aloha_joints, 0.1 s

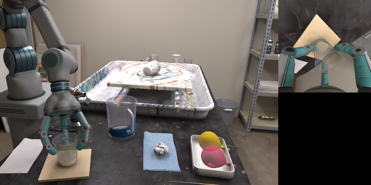R joints 30 -9 33 118 -36 21 62, 401 -355 70, 21 -37 -91, 45 -79 42, 69, tips 0 -43 179, 39 23 179, -40 23 179. Camera 732 -948 486, -15 93 -33, 99 16 1
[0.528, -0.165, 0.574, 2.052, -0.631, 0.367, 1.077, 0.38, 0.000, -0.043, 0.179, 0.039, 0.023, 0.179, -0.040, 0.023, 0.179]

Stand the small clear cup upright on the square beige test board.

[0.530, -0.165, 0.592, 2.048, -0.655, 0.353, 1.100, 0.30, 0.000, -0.034, 0.176, 0.027, 0.018, 0.175, -0.028, 0.018, 0.175]
